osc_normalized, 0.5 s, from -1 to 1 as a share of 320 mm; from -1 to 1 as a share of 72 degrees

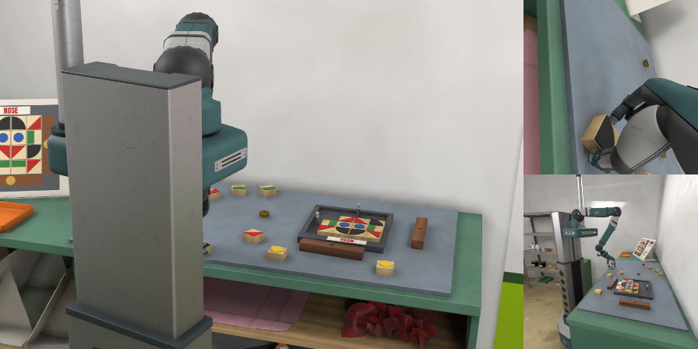R 325 153 31, 28 -19 -94, 58 82 1, 22, tips 15 21 124, 15 72 125, 7 43 67. Base. Camera -1081 -833 821, 82 47 -33, 51 -86 2

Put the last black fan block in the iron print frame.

[-0.003, -0.001, -0.004, -0.103, -0.204, 0.216, 0.61, -0.001, -0.013, 0.002, -0.002, 0.013, 0.002, 0.000, 0.003, 0.000, 0.000, 0.000, 0.000]
